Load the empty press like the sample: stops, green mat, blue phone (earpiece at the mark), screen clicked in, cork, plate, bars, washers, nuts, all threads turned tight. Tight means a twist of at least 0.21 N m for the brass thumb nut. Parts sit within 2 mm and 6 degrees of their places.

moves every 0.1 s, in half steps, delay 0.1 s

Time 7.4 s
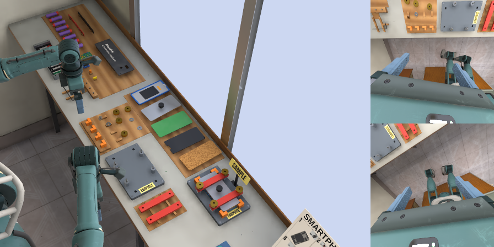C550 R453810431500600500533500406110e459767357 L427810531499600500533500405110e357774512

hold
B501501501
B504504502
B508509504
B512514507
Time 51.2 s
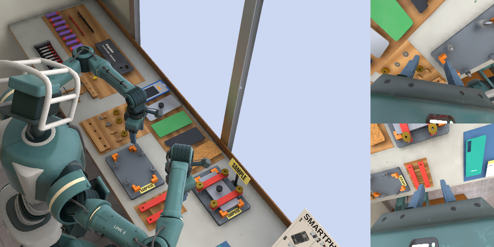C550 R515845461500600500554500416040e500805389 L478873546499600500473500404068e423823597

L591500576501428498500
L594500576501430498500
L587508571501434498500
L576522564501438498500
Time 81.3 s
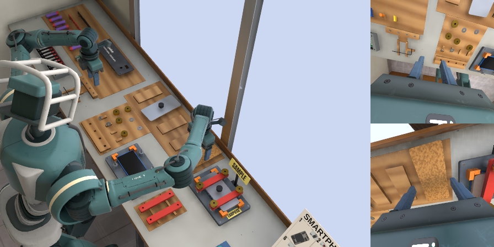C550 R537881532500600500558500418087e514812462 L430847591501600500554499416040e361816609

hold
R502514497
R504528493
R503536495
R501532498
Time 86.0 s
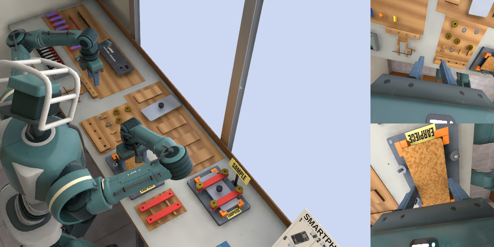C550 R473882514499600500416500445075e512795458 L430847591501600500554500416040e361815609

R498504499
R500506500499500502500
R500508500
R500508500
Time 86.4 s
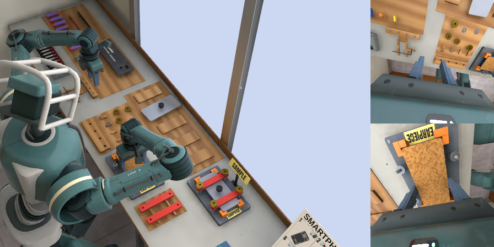C550 R473883514499600500416499445075e512796458 L430847591501600500554500416040e361815609

R500508500
R500510500
R500508500
R500500500
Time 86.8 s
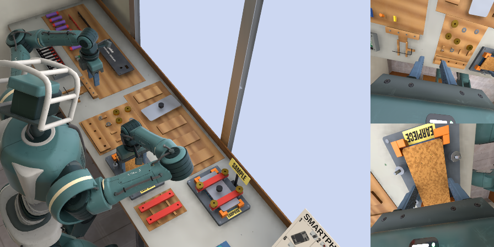C550 R473884514499600500416499445075e512797459 L430847591501600500554500416040e361815609

hold
hold
hold
hold
hold
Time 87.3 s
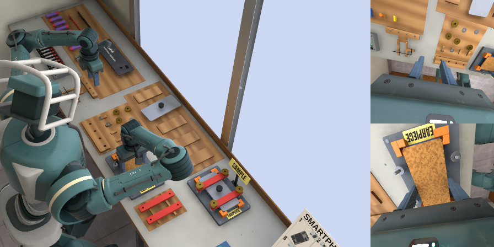C550 R473884514498600500416499445075e512797459 L430847591500600500554500416040e361815609

R500494500
R500490500
R500488500
R500488500
R500492500
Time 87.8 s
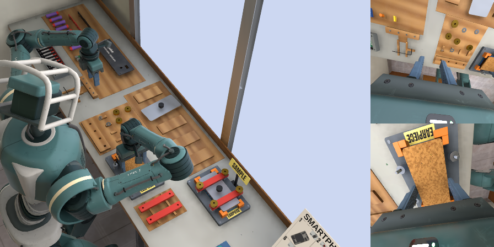C550 R473882514499600500416499445075e512796458 L430847591501600500554500416040e361815609

hold
hold
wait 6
R500500500498500499500
R500502500495500497500
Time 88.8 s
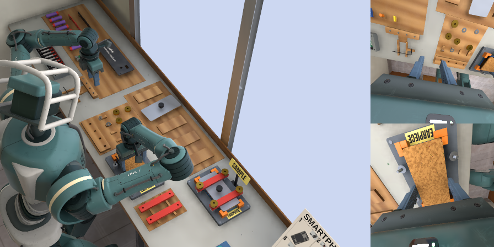C550 R473881514499600500416499445075e512795458 L431847591500600500554500416040e361815609

R500502500496500495500
R500502500498500496500
R498504499
R500506500
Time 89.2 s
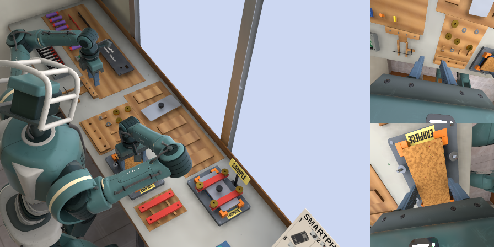C550 R473881514501600497416500445075e511795460 L430847591500600500554500416040e361815609

R500510500
R500510500
R500510500
R500510500
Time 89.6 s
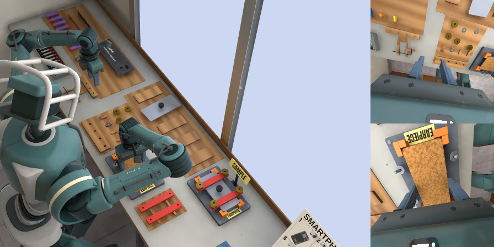C550 R473883514501600498416500445075e511796461 L430847591501600500554500416040e361815609

R500508500
R500500500
hold
hold
hold
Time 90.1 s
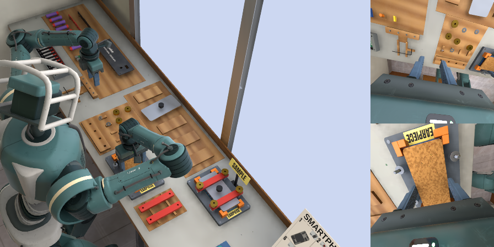C550 R473884514501600497416500445075e511796461 L430847591500600500554500416040e361815609

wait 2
R500494500
R500488500
R500486500503500502500
R500488500507500504500
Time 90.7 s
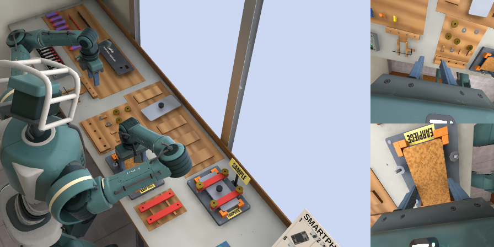C550 R473883514501600497416500445075e511795461 L431847591501600500554500416040e361815609

R500492500
R500496500502500501500
R500500500
hold
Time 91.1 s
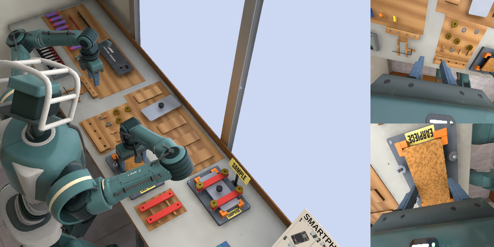C550 R473881514499600501416500445075e512795458 L431847591501600500554500416040e361815609

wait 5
R500500500498500499500
R500500500494500498500
R500500500492500497500
R500500500492500495500
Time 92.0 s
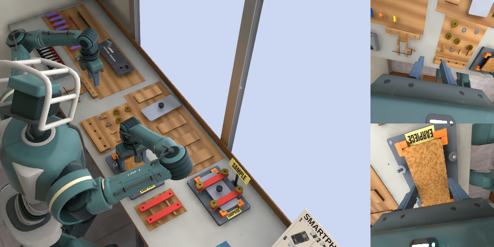C550 R473881514500600499416499445075e512795459 L431847591500600500554500416040e361815609

R500502500493500496500
hold
R500504500
R500508500
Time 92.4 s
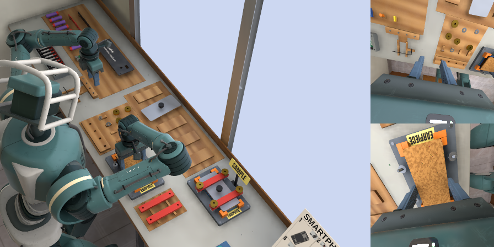C550 R473881514502600494416499445075e511795462 L430847591500600500554500416040e361815609

R500510500
R500510500
R500510500
R500510500
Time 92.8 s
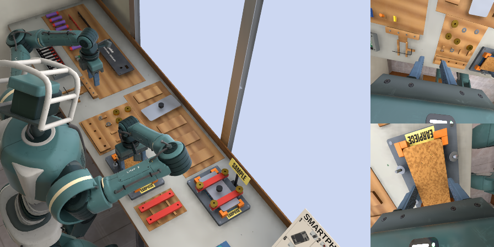C550 R473883514502600494416499445075e511796463 L431847591501600500554500416040e361815609

R500508500
hold
hold
hold
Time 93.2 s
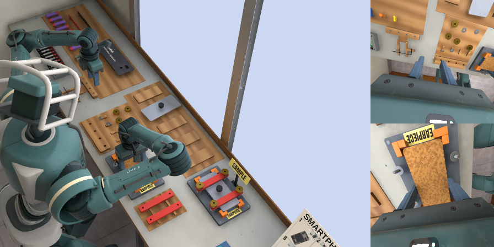C550 R473885514502600494416499445075e511797463 L430847591501600500554500416040e361815609

R500502500500500500508 L512504500500500500497
R500498500 L531508501
R502486501500498500500 L555516503500498500500
R504468498500494500500 L579522504500496500500
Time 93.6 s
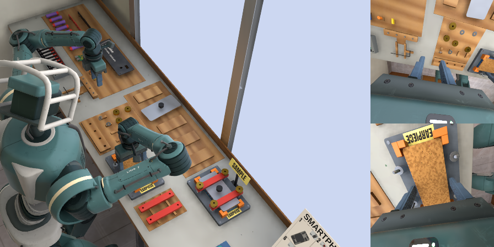C550 R473884514503600494416499445083e511796463 L435849591500600500554500416037e364816609

R510440488499476502500 L594528502
R518420476501454503460 L603530503500498500500
R539424451502440501460 L608530503500496500500
R559436428501434503462e510484378 L609530502501496498500e597502487
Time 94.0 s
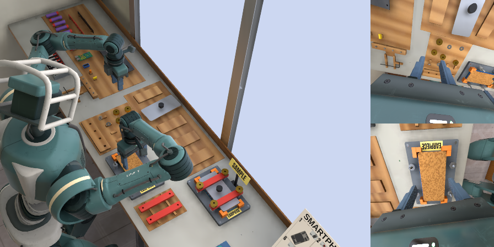C550 R476870510503600496432499426073e511791455 L456855592500600499557500418037e383817611

R568450413501432503500 L609532502501496498500
R572458408501430503500 L609530504501496498500
R573462407498430503500 L608534503501496498500
R573464407498430503500e475532374 L602540505
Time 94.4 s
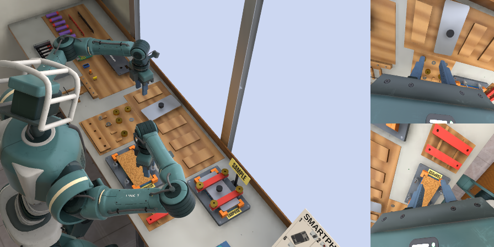C550 R491859491503600500478500402040e513792425 L480862593500600499559500419037e405818606

R572466408498430503500e467532383 L583550504501498498500
R572464408498432503500 L562560504501496498500
R566466414496436502500 L534552503
R559470424497444501500 L512534500
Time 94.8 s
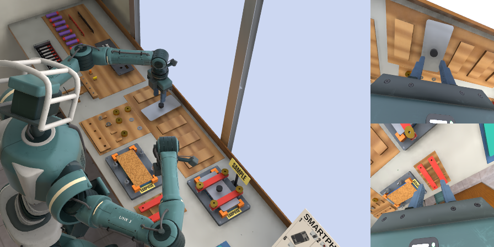C550 R507851471500600501530501405040e506800399 L497873593500600500561500421037e421822598

R543478445499460502500 L502516501
R526488467499476502500
R513496484 L499502502
R505500496498498499500
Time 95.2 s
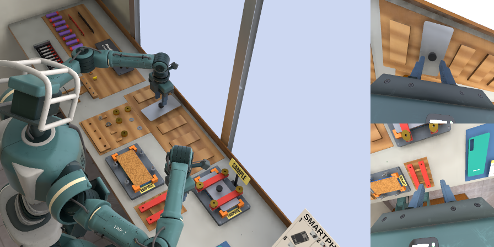C550 R515847461499600501554501416040e501805389 L497876594500600500561500421037e422824597

L500500500
hold
hold
L500508500
L502516501499500502500
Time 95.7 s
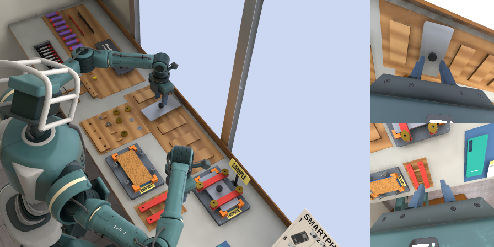C550 R515847461500600500554500416040e501805389 L497877594500600500561500421037e422825598

L502528501
L502532501
L502528501
L500522500
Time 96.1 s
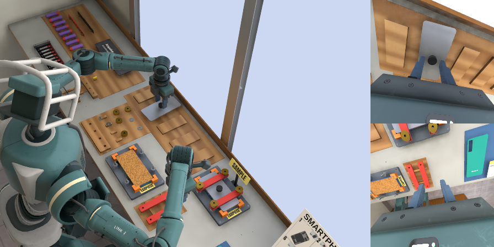C550 R515847461500600500554500416040e501805389 L497882594500600500561500421037e423827597

L500512500
L500506500
hold
hold
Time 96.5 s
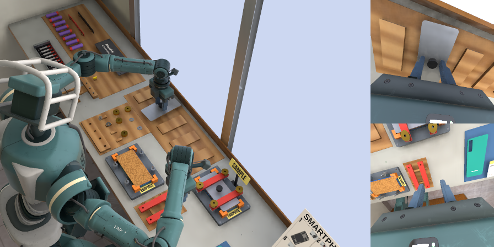C550 R515847461500600500554500416040e501805389 L497885594500600500561500421037e423829597

L500500500500500500483
hold
hold
hold
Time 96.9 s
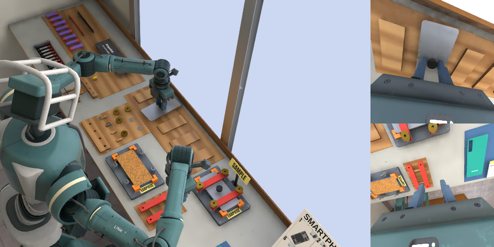C550 R515847461500600500554500416040e501805389 L497885594500600500561500421024e423829597

L500500500500500500494
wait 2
L500484500500502500500
L499464497500508500500e498478503
L495438482500526500500e496462507
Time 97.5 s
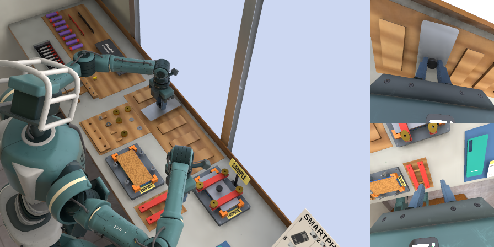C550 R515847461500600500554500416040e501805389 L497884594500600500561500420023e423828597

Re498496499 L487426458500544500500
L477444425500554500500
L470472397500560500500
L467492383500564500500
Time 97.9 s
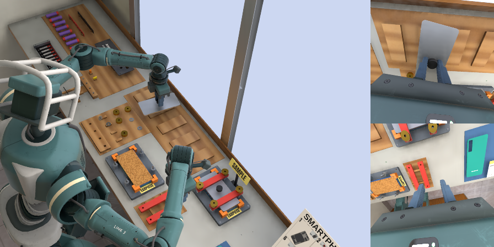C550 R515847461500600500554500416040e500805389 L495871584500600500535500406023e421821598

L467498383500564500500
L465500382500562500500
L464500379499562502500
L466500380499564502500
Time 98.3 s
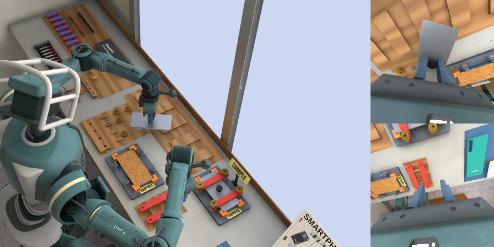C550 R515847461500600500554500416040e500805389 L487870559500600500487500401023e423822597

L467500383500564500500
L465500382500562500500
L466502384500560500500e551494452
Re500500500 L469512394499558502500
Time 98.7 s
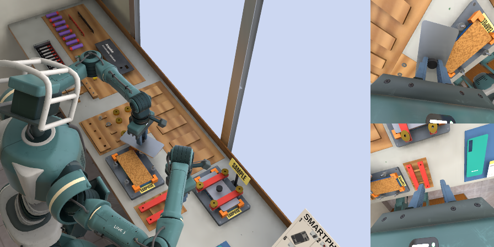C550 R515847461500600500554500416040e500805389 L480870532500600500442500419023e432823590

L474522411499550502500
L485530450498530499500
L495532485498512499500
L500518500
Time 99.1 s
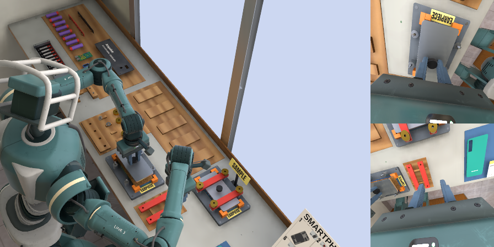C550 R515847461500600500554500416040e500805389 L474875513500600500417500445023e440824580

hold
hold
hold
L502500501
hold
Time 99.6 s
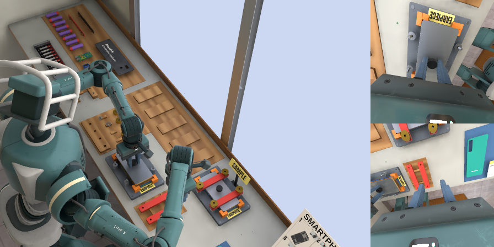C550 R515847461500600500554500416040e500805389 L474877513500600500416500446023e440825580

hold
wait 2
L500500500
L500504500
L500508500
